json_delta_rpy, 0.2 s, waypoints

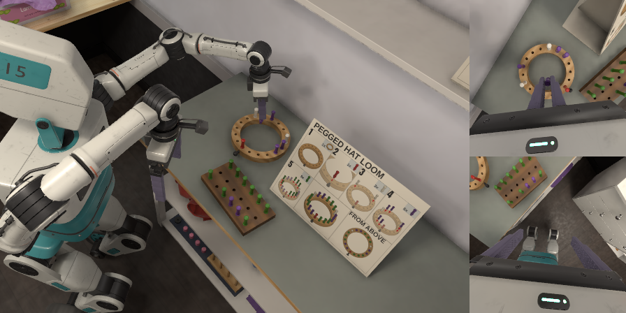R 372 -25 316, 0 0 -100, 0 -100 0, 128. L 572 418 148, 17 2 -99, 13 -99 1, 14. Base. Camera 590 -592 1178, -6 61 -79, 98 19 8

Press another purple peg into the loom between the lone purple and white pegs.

{"right": {"position": {"x": 0.0, "y": -0.1, "z": -0.1}}, "left": {"position": {"x": 2.7, "y": 52.0, "z": -7.2}, "rotation": {"roll": 0.3, "pitch": -0.2, "yaw": 5.5}, "grip": 0.00}, "base": {"forward": -0.1, "left": 0.0, "turn_left": 0.0}}
